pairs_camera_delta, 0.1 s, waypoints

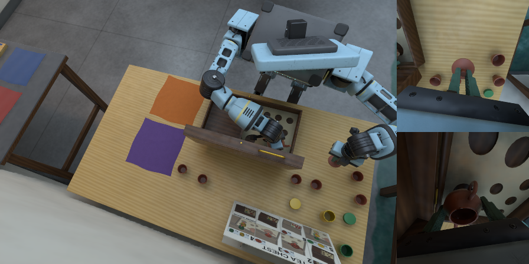R 367 54 1179, 36 28 89, -19 -91 37, 80. L 580 119 1041, 11 36 93, 84 47 -28, 13. Base. Camera 1222, -11 -35 -93

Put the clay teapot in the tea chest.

R: position x=+1 y=+3 z=+7 grip=-3 | L: position x=+0 y=-1 z=+0 rotation rx=-0.1 ry=-0.1 rz=-0.2 grip=-3 | base forward=+0 left=+0 turn_left=+0.0
